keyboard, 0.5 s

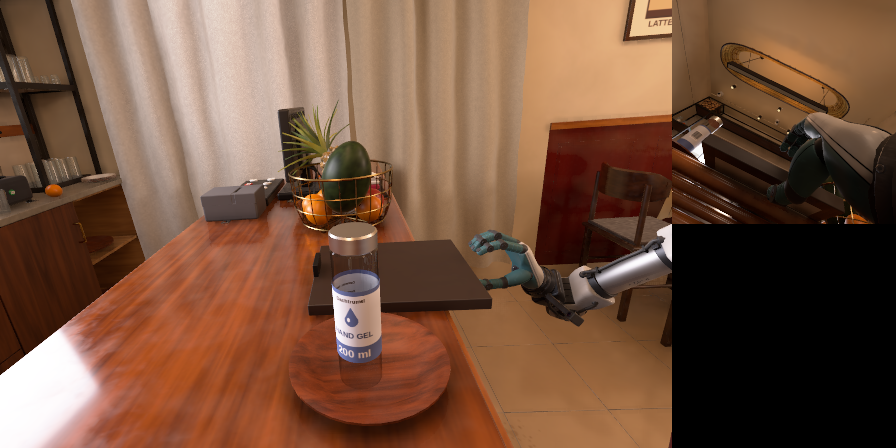R 254 315 614, -99 0 -16, 0 -100 0, 53, tips 15 12 124, 21 81 125, 4 81 125, -13 82 122. Camera 325, -2 32 95, 100 7 0

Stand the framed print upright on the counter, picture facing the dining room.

> a44 s7 x18 thumb 0 7 0 index 0 -7 0 middle 0 -8 0 ring 0 -8 0
